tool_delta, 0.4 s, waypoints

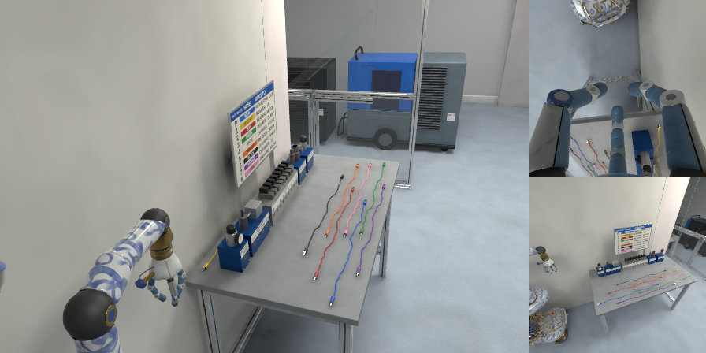R -324 839 939, 1 100 -1, -48 1 88, 33, tips 0 -24 146, 21 12 146, -21 12 146. Base. Camera 1928, -3 45 89, 100 7 0

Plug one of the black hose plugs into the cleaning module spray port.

R500500462500500500501t500500500i500500500m500500500
